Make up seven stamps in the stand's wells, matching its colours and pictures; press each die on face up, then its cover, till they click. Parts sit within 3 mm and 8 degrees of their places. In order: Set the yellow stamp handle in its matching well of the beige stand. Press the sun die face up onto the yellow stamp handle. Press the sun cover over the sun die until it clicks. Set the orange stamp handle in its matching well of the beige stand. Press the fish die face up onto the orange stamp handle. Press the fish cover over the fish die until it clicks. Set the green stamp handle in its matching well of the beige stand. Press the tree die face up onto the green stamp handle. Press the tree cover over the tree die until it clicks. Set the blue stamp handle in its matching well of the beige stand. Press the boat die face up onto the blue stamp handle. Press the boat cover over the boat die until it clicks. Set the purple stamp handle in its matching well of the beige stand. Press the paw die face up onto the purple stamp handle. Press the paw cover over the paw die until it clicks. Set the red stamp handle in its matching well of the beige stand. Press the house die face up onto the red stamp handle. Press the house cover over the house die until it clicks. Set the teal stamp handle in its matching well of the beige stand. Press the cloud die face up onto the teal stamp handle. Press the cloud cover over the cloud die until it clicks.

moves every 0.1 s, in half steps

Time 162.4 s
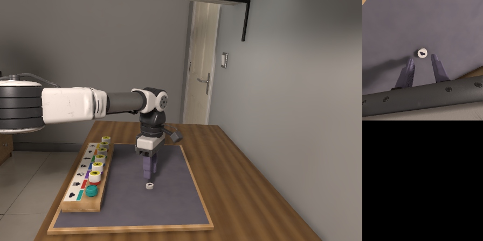C516 R485602440500600500473500404034e432535368

R500556500
R500548500
R500532500
R501516502
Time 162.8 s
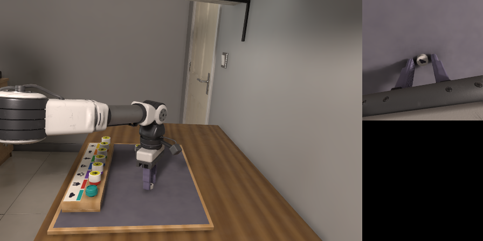C516 R486612440500600500473500404034e433539368

R500506500
hold
R499498498500500500466
R500500500
R500500500
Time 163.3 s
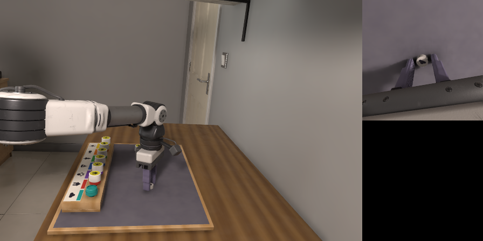C516 R485612440500600500472500404034e433540368

hold
hold
hold
R500498500
R500486500
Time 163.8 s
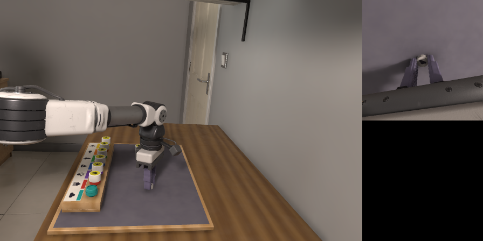C516 R486612440500600500472500404021e433540368

R498470497
R488446489
R473428480
R453430465
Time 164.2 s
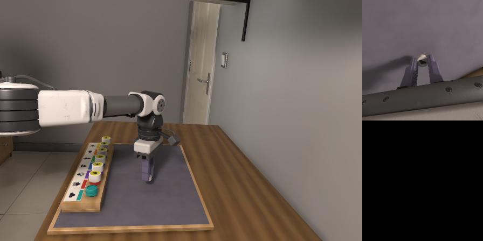C516 R483602438500600500473500404021e430534365

R437444452
R424466441
R417482438
R416494437
